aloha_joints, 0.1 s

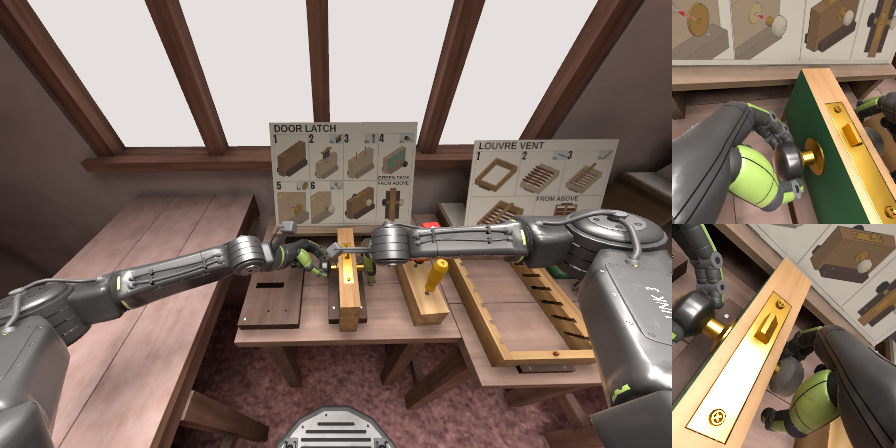R joints 85 34 -102 115 47 -78 88, 458 -89 83, -9 -5 -100, 100 1 -9, 57, tips 15 12 124, 24 84 125, 6 85 125, -10 40 66, -21 39 60. L joints 60 46 -80 111 50 -41 93, 467 34 89, -14 -71 -69, -98 -1 22, 39, tips 15 -19 124, 24 -73 125, 6 -73 125, -10 -43 56, -22 -42 51. Torso joints 420. Base. Head 0 43. Camera 107 1 593, 72 0 -69, 0 -100 0
[1.043, 0.810, -1.395, 1.943, 0.880, -0.710, 1.616, 0.40, 0.015, -0.019, 0.124, 0.024, -0.073, 0.125, 0.006, -0.073, 0.125, -0.010, -0.043, 0.056, -0.022, -0.042, 0.051, 1.486, 0.587, -1.781, 2.010, 0.821, -1.366, 1.542, 0.59, 0.015, 0.012, 0.124, 0.024, 0.084, 0.125, 0.006, 0.085, 0.125, -0.010, 0.040, 0.066, -0.021, 0.039, 0.060, 0.420, 0.000, 0.000, 0.000, 0.001, 0.759]

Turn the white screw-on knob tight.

[1.036, 0.809, -1.390, 1.948, 0.858, -0.718, 1.638, 0.25, 0.021, -0.048, 0.117, 0.021, -0.057, 0.121, 0.007, -0.058, 0.121, -0.010, -0.043, 0.055, -0.022, -0.042, 0.050, 1.467, 0.568, -1.777, 1.912, 0.829, -1.314, 1.483, 0.58, 0.015, 0.012, 0.124, 0.023, 0.081, 0.125, 0.006, 0.082, 0.125, -0.010, 0.040, 0.066, -0.021, 0.039, 0.060, 0.420, 0.000, 0.000, 0.000, 0.001, 0.759]
